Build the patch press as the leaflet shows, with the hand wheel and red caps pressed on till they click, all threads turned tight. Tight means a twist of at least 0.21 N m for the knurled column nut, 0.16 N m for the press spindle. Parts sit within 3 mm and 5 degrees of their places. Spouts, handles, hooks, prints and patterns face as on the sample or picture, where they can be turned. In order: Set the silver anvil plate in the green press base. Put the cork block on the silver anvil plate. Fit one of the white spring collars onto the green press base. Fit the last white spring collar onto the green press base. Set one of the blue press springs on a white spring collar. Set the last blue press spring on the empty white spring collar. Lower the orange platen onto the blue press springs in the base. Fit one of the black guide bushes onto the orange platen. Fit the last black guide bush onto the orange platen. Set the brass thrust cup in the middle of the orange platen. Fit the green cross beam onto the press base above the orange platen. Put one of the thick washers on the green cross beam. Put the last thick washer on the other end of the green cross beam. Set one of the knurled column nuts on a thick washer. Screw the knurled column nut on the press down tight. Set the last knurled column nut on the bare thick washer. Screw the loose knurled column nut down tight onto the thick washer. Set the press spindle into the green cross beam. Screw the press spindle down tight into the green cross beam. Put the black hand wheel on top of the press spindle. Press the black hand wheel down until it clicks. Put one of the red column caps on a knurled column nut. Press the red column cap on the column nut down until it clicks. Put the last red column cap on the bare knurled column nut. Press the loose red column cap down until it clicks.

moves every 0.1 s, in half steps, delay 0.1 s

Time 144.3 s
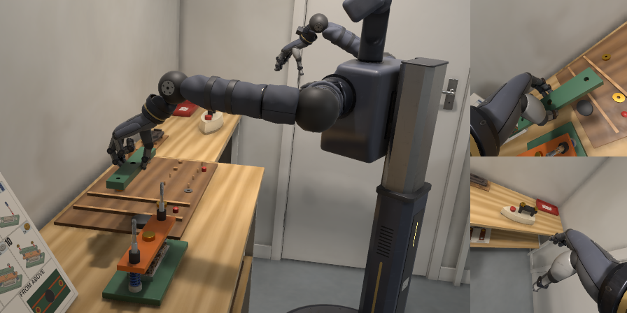C519 R562583762500600500424500565096t515488623i521606624m504606625r487607622l472604602e653570747 L447604528500600501599500483034t515479624i524430626m506430625r490458556l478458551e547559501

L540480402
L540480402500498500500
L540484404
L538490410
L531498423
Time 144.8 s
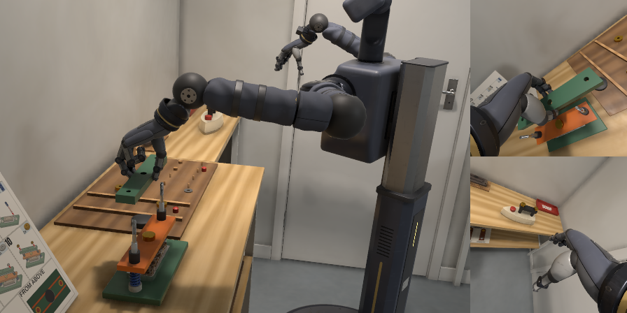C519 R562583762500600500424500565096t515488623i521606624m504606625r487607622l472604602e653570747 L457600502500600501599500484034t515479624i524430626m506430625r490458556l478458551e559562499

L524504441
L515510465
L509510484
L504504496
hold
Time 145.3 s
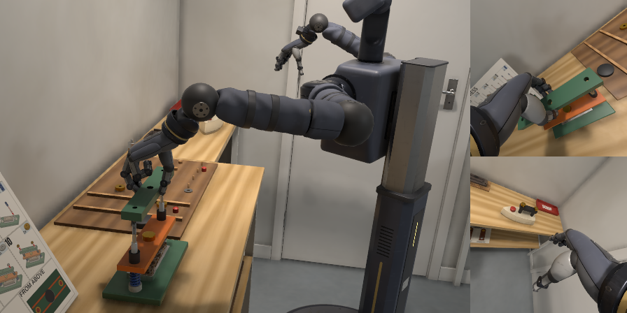C519 R562583762500600500424500565096t515488623i521606624m504606625r487607622l472604602e653570747 L461603493500600501599500484034t515479624i524430626m506430625r490458556l478458551e562564499

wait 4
L500496503
hold
Lt504466488i497520494m500517494r500499500
hold
hold
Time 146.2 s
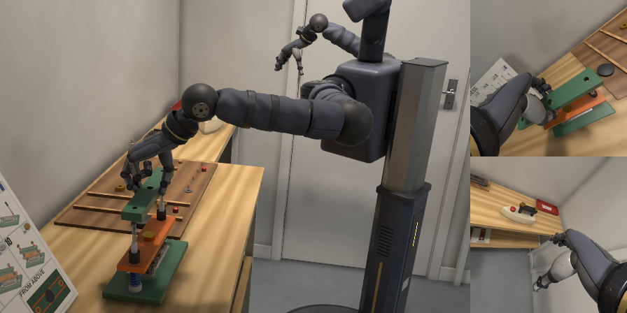C519 R562583762500600500424500565096t515488623i521606624m504606625r487607622l472604602e653570747 L460603493500600501599500484034t515479624i524430626m506430625r490457556l478458551e562564499

L501498501499500501500
L500502500
L500504500497500500500
L500506500
L500508500
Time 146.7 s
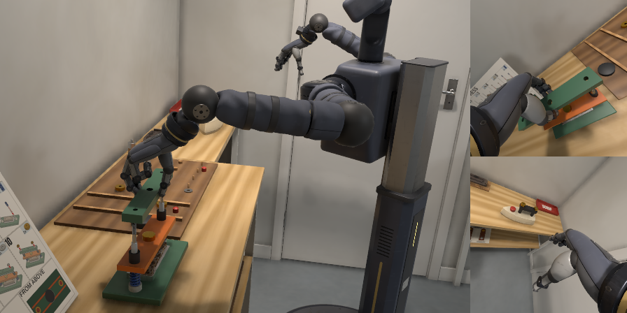C519 R562583762500600500424500565096t515488623i521606624m504606625r487607622l472604602e653570747 L460604493500600500599500484034t516479624i523430626m506430625r490457556l478458551e562564499

L500508500
L501508501
L501506501
L501506501
L501508501
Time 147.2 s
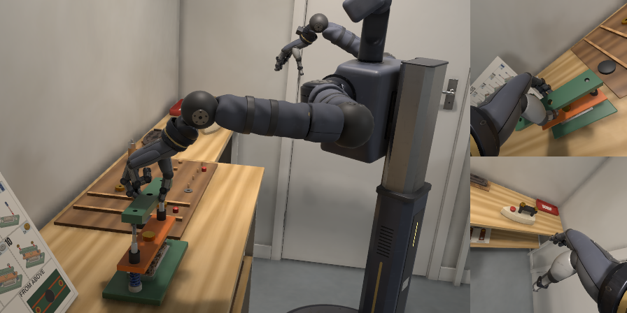C519 R562583762500600500424500565096t515488623i521606624m504606625r487607622l472604602e653570747 L460607493500600499599500484034t516479624i523430626m506430625r490457556l478458551e562565499

L500510500
L501510499
L500506500
L501506501
L501506501
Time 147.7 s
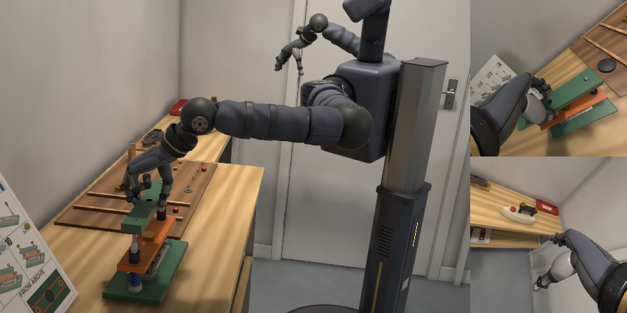C519 R562583762500600500424500565096t515488623i521606624m504606625r487607622l472604602e653570747 L460610493500600499599500484034t516479624i523430626m506430626r490457556l478458551e562566499

L501506501
L501508501
L501508501
L503506500
L503506500
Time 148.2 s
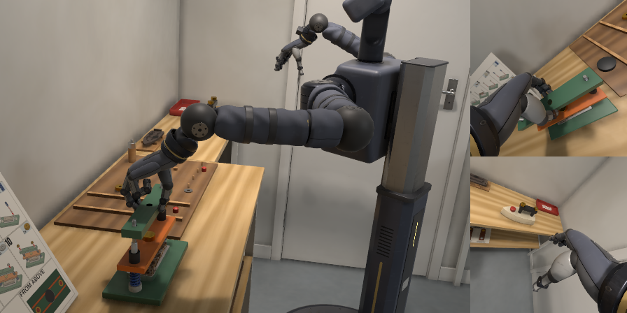C519 R562583762500600500424500565096t515488623i521606624m504606625r487607622l472604602e653570747 L460613493500600499599500484034t516479624i523430626m506430626r490457556l478458551e562567499

L500508500
L500508500
L500508500
L501510501
L501508501
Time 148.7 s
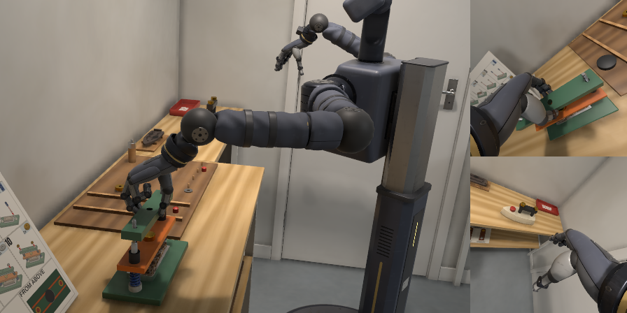C519 R562583762500600500424500565096t515488623i521606624m504606625r487607622l472604602e653570747 L460615493500600499599500484034t516479624i523430626m506430625r490457556l478458551e562568499

L501504501
hold
L501498501
hold
hold
L501500499t501482496i499510498m500508497
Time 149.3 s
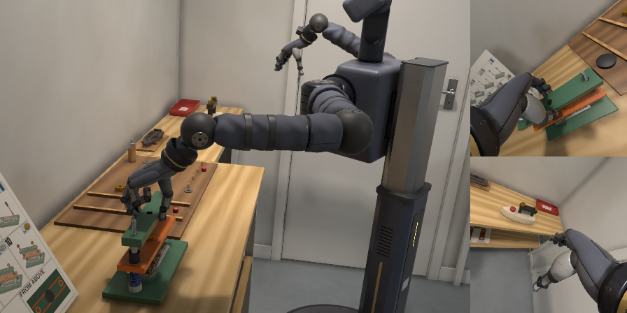C519 R562583762500600500424500565096t515488623i521606624m504606625r487607622l472604602e653570747 L460617493500600499599500484034t516479624i523430626m506430625r490457556l478458551e562569499

L501498499t500501500i500501500m500501500
Lt500502500i500499500m500499500
Lt500502500i500497500m500498500
Lt500503500i500496500m500496500
L501496501t500506500i500492500m500492500r500501502l500501501
L500492500t500505500r500500504l501503503
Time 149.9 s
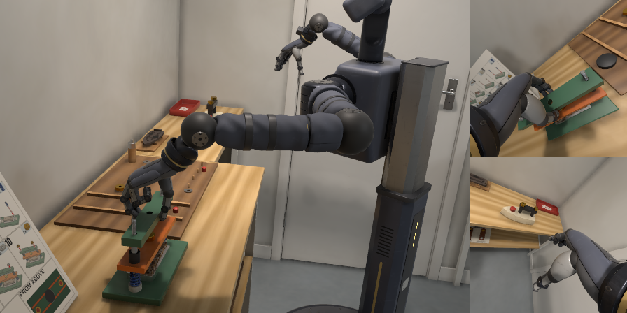C519 R562583762500600500424500565096t515488623i521606624m504606625r487607622l472604602e653570747 L460617493500600499599500484044t516484625i524425626m507425626r490457557l478458551e562568499

L500484500t500502500i500496500r500501504l501502505
L500470500m500499500r500503504
L501460501r500502504l500500502
L500458500t500499500r500501505l500500503
L500464500
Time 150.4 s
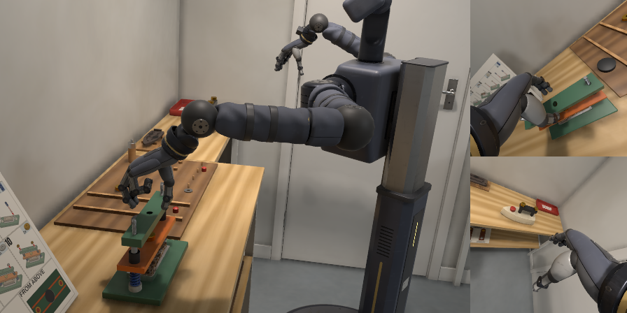C519 R562583762500600500424500565096t515488623i521606624m504606625r487607622l472604602e653570747 L460609493500600499599500484050t515486625i524421626m507421626r490460563l478461556e562566499

L500474500r500500502l500500503
L500484500r500500501
hold
hold
hold
